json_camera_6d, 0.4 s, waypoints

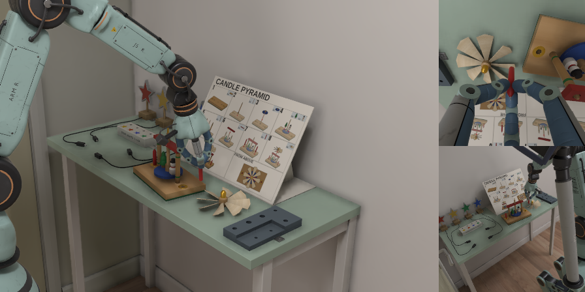R -50 38 1531, 19 83 53, -22 -49 84, 4, tips 0 -12 146, 8 5 146, -9 5 145. Base. Camera 724, 2 -93 -38
{"arm": {"position": [-0.050, 0.038, 1.531], "rotation": [-0.955, 0.283, -0.092, -0.225, -0.486, 0.844], "gripper": 0.004, "thumb": [0.000, -0.012, 0.146], "index": [0.008, 0.005, 0.146], "middle": [-0.009, 0.005, 0.145]}, "base": [0.000, 0.000, 0.000]}

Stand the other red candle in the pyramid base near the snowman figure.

{"arm": {"position": [-0.095, 0.044, 1.566], "rotation": [-0.937, 0.297, -0.183, -0.310, -0.471, 0.826], "gripper": 0.003, "thumb": [0.000, 0.004, 0.137], "index": [-0.011, -0.008, 0.132], "middle": [0.008, -0.005, 0.133]}, "base": [0.000, 0.000, 0.000]}
